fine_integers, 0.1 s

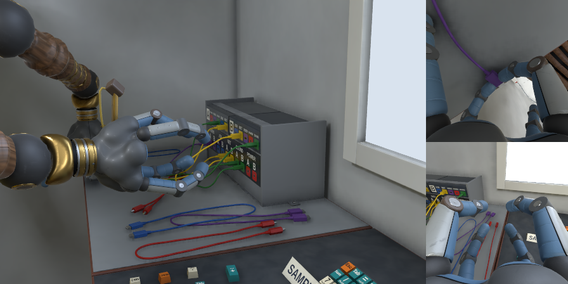R 641 -303 1011, 96 25 -9, 11 -70 -70, 55, tips 0 -37 179, 37 0 179, 0 37 179, -37 0 179. L 472 255 806, 0 0 -100, 5 -100 0, 14, tips 0 17 161, 135 0 167, 0 -17 161, -131 0 170. Base. Camera 460 -1056 1209, 27 93 -23, 96 -29 -3
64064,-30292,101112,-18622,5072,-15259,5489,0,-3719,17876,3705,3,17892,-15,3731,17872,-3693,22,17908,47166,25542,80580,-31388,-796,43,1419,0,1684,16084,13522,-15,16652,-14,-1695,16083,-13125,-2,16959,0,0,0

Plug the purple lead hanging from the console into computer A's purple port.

64037,-30314,101133,-18616,5071,-15258,5503,0,-3649,17873,3677,3,17903,-15,3742,17868,-3702,22,17904,47194,25516,82110,-31384,-794,94,16,0,345,15046,12722,-15,17152,-13,469,14353,-13033,-2,17047,3,-1,1
